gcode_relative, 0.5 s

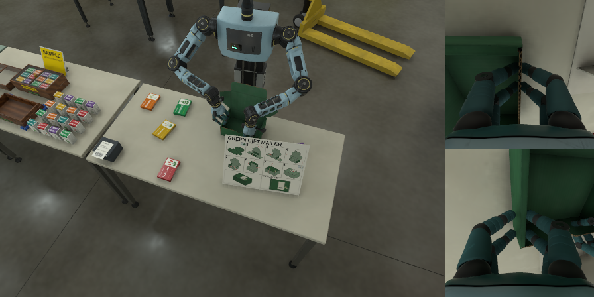R 399 -51 881, 1 25 -97, 7 96 26, 13, tips 19 -14 131, 19 16 132, -19 16 131, -19 -14 131. L 462 132 848, 0 -1 -100, 100 -8 0, 0, tips 18 6 129, 19 -6 129, -19 -6 130, -19 6 130. Base. Camera 1423 316 2190, -52 -20 -83, -29 96 -4

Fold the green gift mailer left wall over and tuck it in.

T1 G91 G1 X-0.9 Y-4.1 Z13.1 A0.0 B-0.1 C-0.3 S7.1
T1 M100 (middle) 0.0 -1.4 -0.2
T2 G91 G1 X-0.1 Y-0.4 Z0.1 A0.0 B0.0 C0.0 S0.3
